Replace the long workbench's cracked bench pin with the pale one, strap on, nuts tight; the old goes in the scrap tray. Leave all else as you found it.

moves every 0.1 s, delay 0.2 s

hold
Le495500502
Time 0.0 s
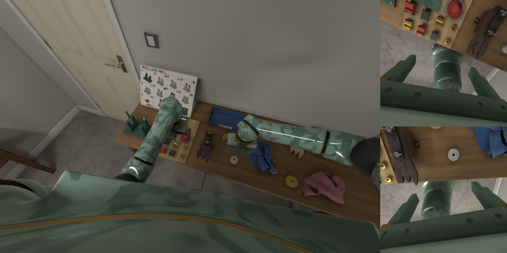C558 R551664317500600500599500486110e603577278 L482656330500600499599500486110e453611265 E509558

Le488500506
Le484500508
hold
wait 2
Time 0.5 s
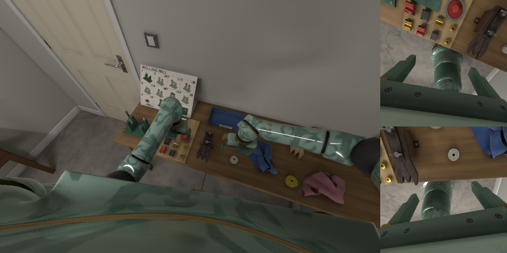C558 R551664317499600500599501486110e603576278 L482656330499600500599501486110e449611267 E509558

hold
B499498503
B498493511
R500499499 L500499499 B497487521
B495481531
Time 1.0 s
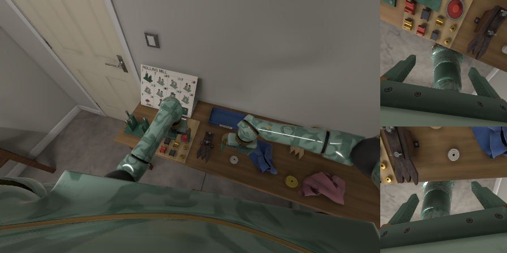C558 R551664317500600500599500486110e603576277 L482656330500600499599500486110e448611267 E509558

B494475540
B493470548
B492466554
B491463560
B490460564
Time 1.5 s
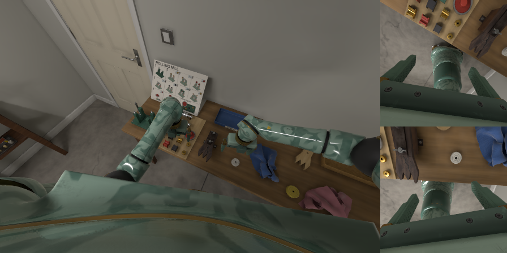C558 R551664317500600500599500486110e603576276 L482656330500600499599500486110e447611269 E509558

B490457568
B490456569
B490457569
B491459566
B491460564
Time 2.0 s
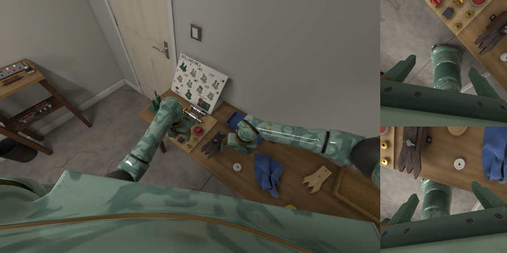C558 R551664317500600500599500486110e602576276 L482656330500600500599500486110e447611270 E509558

B491462560
B492467553
B493471546
B494476538
B495482529
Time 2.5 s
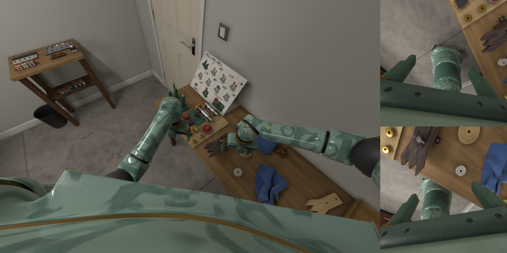C558 R551664317499600500599501486110e602576277 L481656330500600500599500486110e447611269 E509558

B497488519
B499494509
hold
hold
R499499500
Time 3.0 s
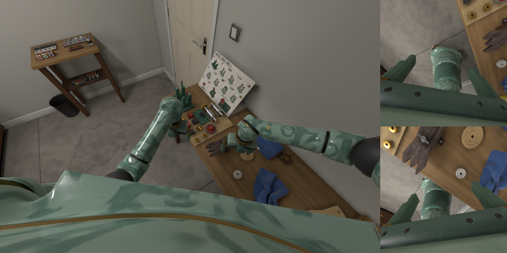C558 R551664317499600500599501486110e603576278 L481656330499600500599500486110e448611267 E509558

Re502501500 L500499499e502504499
Re504504501 Le505509499
Re505506501 Le508513499
Re505507501 Le509514499
Re504506501 Le509512499
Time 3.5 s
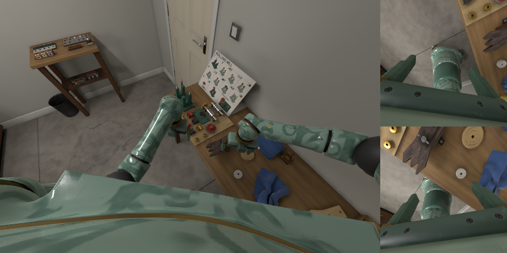C558 R551661317499600500599501486110e604575278 L482654330500600500599500486110e449610267 E509558

R500500500e503504501 L500500500e507509499
hold
hold
hold
hold
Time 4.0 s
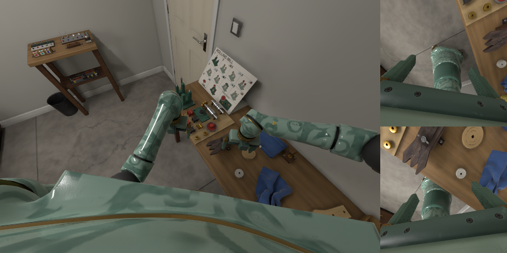C558 R551657317500600500599501486110e606572278 L482649329500600500599500486110e453611266 E509558

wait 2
R500499499 L500501499
Re502502500 L499503499e500504500
R500499500 L499505500e501507500
L500507500e501508500
Re502503501 L501507500e500508500
Re503504501 L500509500e500509500
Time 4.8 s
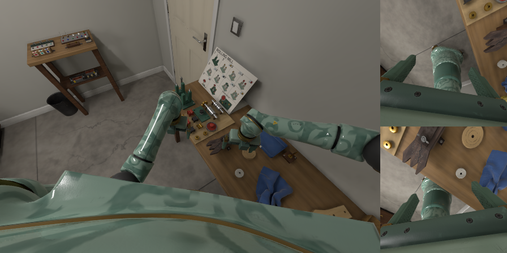C558 R551655317500600500599500486110e606572278 L481649329499600499599500486110e453611266 E509558

Re503505501 L499510500e500511500
Re503506501 L500511499e500512500
R500499500e504506501 L500512499e500513500
R499499500e504507502 L500514500e501515500
Re504507502 L500515500e501516500
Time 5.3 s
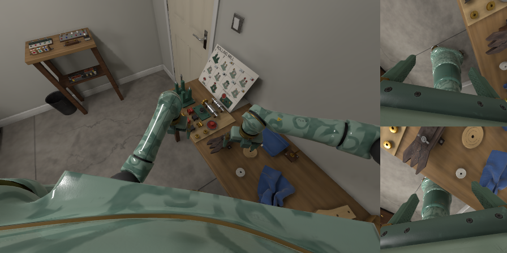C558 R551650317500600500599500486110e608569279 L482649329500600499599500486110e452611266 E509558

Re504508502 L500516500e501517500
Re504508502 L500517500e500518500
Re505509502 L500518499e500519500
Re505509502 L500519499e501520500
Re504509502 L500520500e501521500
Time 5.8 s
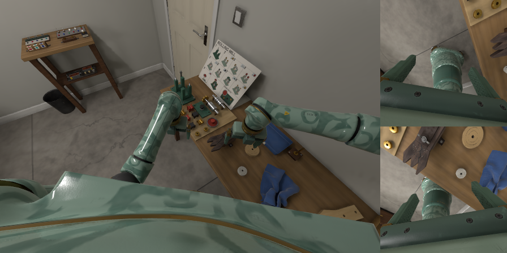C558 R551641316500600500599500486110e610564279 L481649329500600499599500486110e452611265 E509558

Re504510502 L500521500e500521500
R500499500e504510502 L500521500e500521500
Re504510502 L500522499e499521500
Re503510503 L500522499e498521500
R499499500e503509503 L499522500e498521500
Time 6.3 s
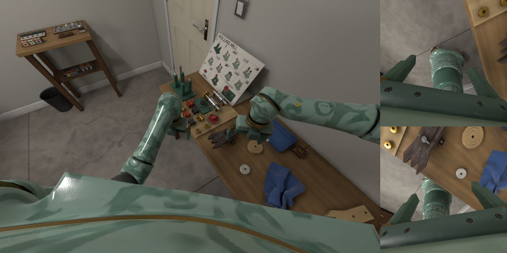C558 R551630315500600500599500486110e612558279 L481649328500600499599500486110e452611264 E509558

Re503509503 L499523500e498521501
Re503510502 L500522500e499521500
Re503510502 L500520500e500521500
Re503510503 L500520499e501521500
Re503510503 L500519499e501522500
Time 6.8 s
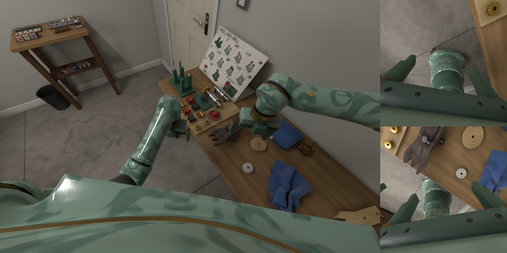C558 R550618314500600500599500486110e614553279 L481651326500600499599500486110e451612263 E509558

Re503510503 L500520500e501522500
Re503510503 L500521500e501522500
Re503510503 L500521500e501522500
Re502510503 L499521499e501522500
Re502510503 L499520499e501521500
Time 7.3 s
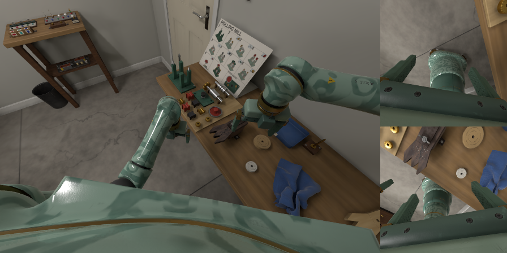C558 R550607312500600500599500486110e615547279 L481651324500600499599500486110e451612261 E509558

Re502510503 L500519500e501521500
R499500500e502510504 L500518500e502521501
Re502511504 L500518500e502522500
Re502511504 L500519499e503522500
Re502510504 L500518499e504522500
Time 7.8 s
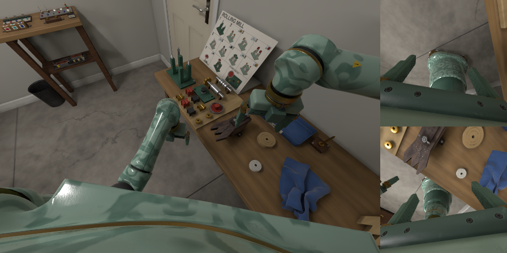C558 R550596309500600500599500486110e616541278 L480650322500600500599500486110e452613258 E509558

Re502510504 L500516500e505521500
Re501509503 L500515500e504519500
Re501508503 L500514500e501516501
Re501507502 L500513500e498514502
R500501499e501507502 L500512499e496513502
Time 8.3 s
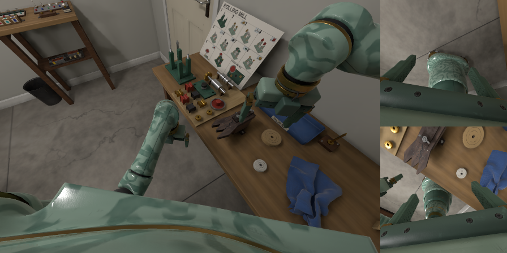C558 R549585306500600500599500486110e616535277 L480648318500600499599500486110e453613255 E509558

Re501506502 L500511499e497512502
Re501505502 L499509500e498510501
Re501504502 L500508500e500508501
L500506500e500507500
L500505499e500505500
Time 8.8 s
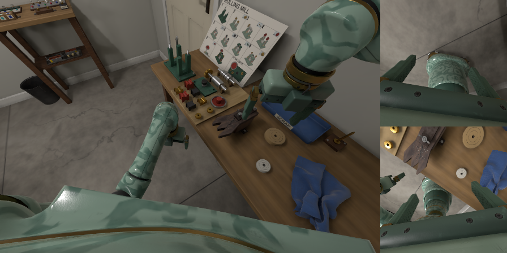C558 R549579304500600500599500486110e616532276 L480648316499600499599500486110e452613253 E509558

R499501500500500501500 L500503499e500504500
L500502500e500502500
L500501500e500501500
hold
hold
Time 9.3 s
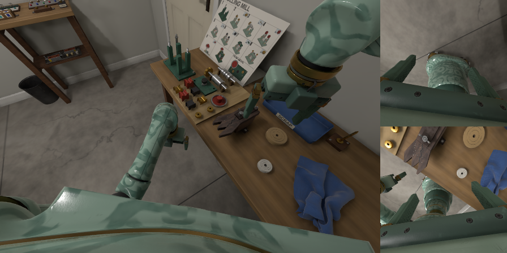C558 R549576303499600500599501486110e616531276 L479648315500600500599500486110e452614252 E509558

hold
E487496
E461489
E427479
E396470
E374464
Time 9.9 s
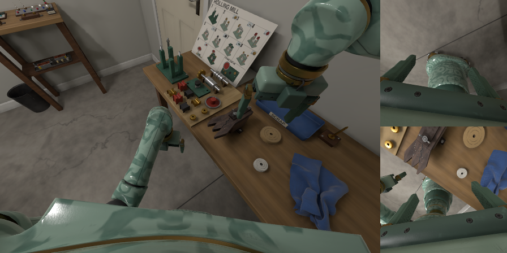C556 R542577307499600500600501495110e612532286 L472649313500600499600500494110e450614248 E504556

E365462
E370463
E390469
E423478
hold
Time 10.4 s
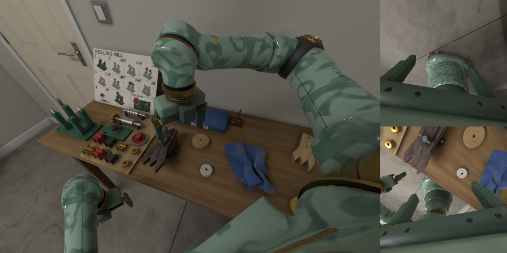C545 R487581315499600499582501558110e555536341 L428652276500600499582500557110e450618211 E466545

hold
hold
hold
hold
hold
hold
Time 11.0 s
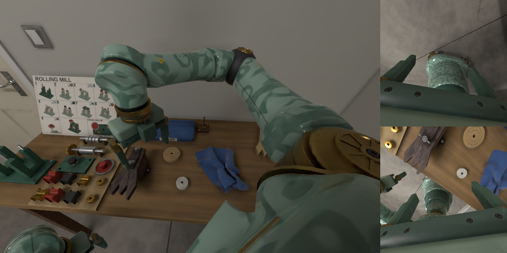C542 R470582310499600499568501573110e531537349 L420654260500600499569500572110e455619201 E454542

R495505507500503500460
R489511514500507500460
R486514518500512500460
R486515518501515499476
R486515518501517500500
R487514517500517500500
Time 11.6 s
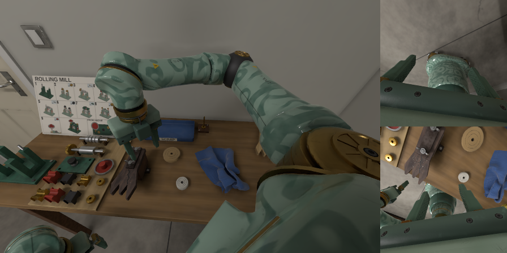C542 R465587316500600499577501563049e530539349 L420654260500600499569500572110e455619201 E454542

R487514518500517500500
R486514518501517500500
R486514518501517500500
R486514517500517500500
R486514518501516501500
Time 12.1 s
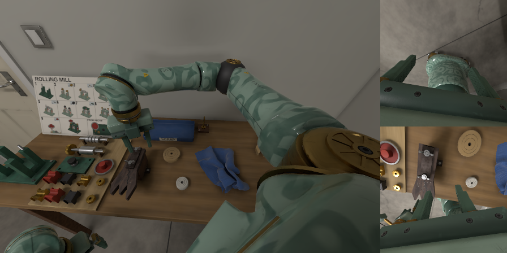C542 R457595325501600500594499535048e527544348 L420654260500600499569500572110e455619201 E454542

R486514518501516501500
R486514518500517500500
R486514517500516500500
R487514516501512500500
R489512515501508501500
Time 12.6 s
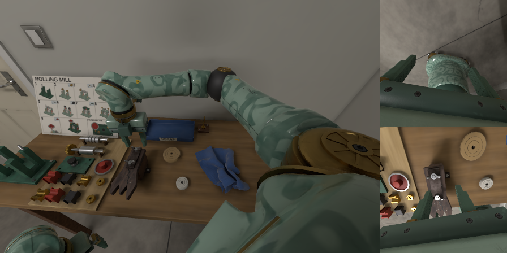C542 R449603335501600499600499504048e521549347 L420654260500600499569500572110e455619201 E454542

R494507509
R498501502500501500500
hold
R500499500
hold
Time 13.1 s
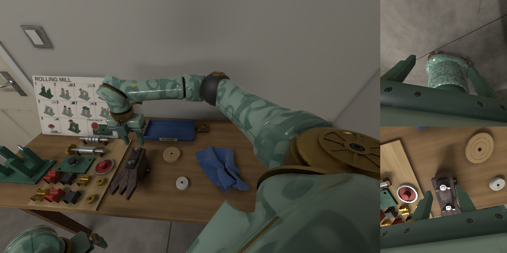C542 R445607340501600500600499494048e518551346 L420654260500600499569500572110e455619201 E454542

R501501501
R504507507501500501500
R508514513e510512501
R508517510e509512501
R506516503e506510500
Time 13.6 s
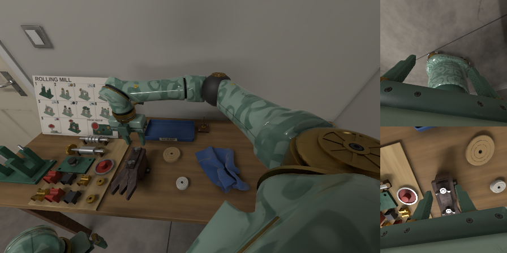C542 R446609343500600501600500494048e519552346 L420654260500600499569500572110e455619201 E454542

R503510496
R500503491
R499501489
R499499488
R498497483499499500500
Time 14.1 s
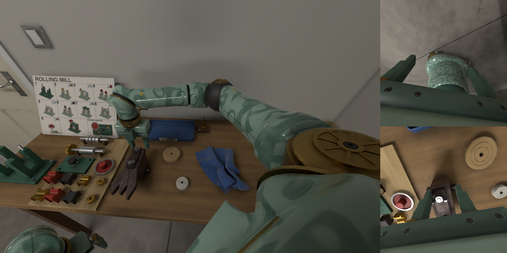C542 R448615342500600501600500494047e521557346 L420654260500600499569500572110e455619201 E454542

R499496480
R507495482
R516496487
R522497496
R522498506
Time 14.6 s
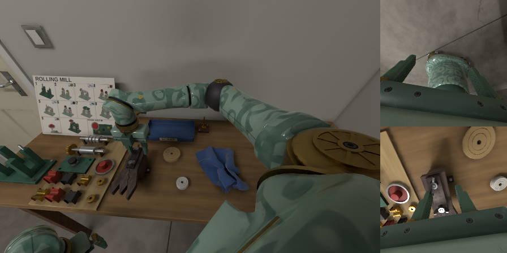C542 R450613335499600501600501494048e521557346 L420654260500600499569500572110e455619201 E454542

R516499519
R506500528
R494500526
R484499518
R479499504
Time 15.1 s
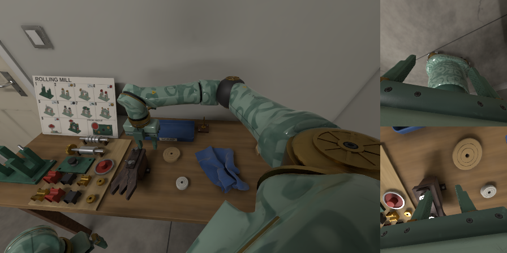C542 R456613343499600500600501494047e529555348 L420654260500600499569500572110e455619201 E454542

R478498492
R485499480
R494499473
R506499473
R516499481e514506503
